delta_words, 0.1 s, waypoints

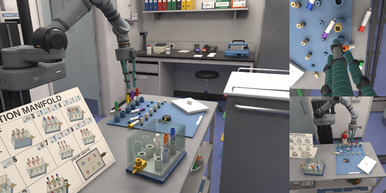R -85 361 1289, 12 98 -13, -96 8 -28, 30. Base. Camera 509, -1 31 95, 100 3 0

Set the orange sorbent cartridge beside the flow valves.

R left 13 down 11 away 36 cw 2 tipright 1 B500500500
